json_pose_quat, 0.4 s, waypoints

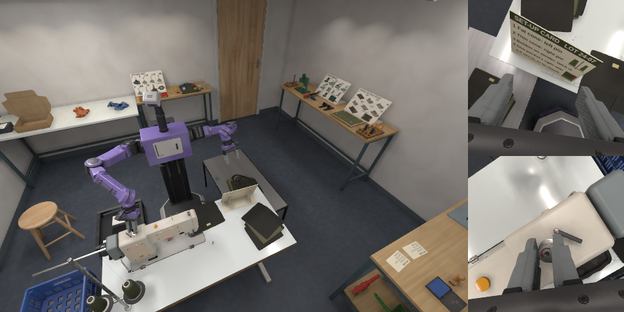R 647 -307 288, 39 -15 -91, -35 -94 0, 19. L 408 402 373, 41 11 -91, 26 -96 0, 80. Base. Camera 1410 -25 1359, -69 30 -66, 39 92 1
{"right": {"position": [0.647, -0.307, 0.288], "rotation": [0.040, 0.961, -0.175, 0.211], "gripper": 0.019}, "left": {"position": [0.408, 0.402, 0.373], "rotation": [0.028, -0.967, -0.130, -0.216], "gripper": 0.080}, "base": [0.000, 0.000, 0.000]}

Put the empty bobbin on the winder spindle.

{"right": {"position": [0.646, -0.307, 0.283], "rotation": [0.039, 0.961, -0.175, 0.212], "gripper": 0.000}, "left": {"position": [0.407, 0.402, 0.374]}}
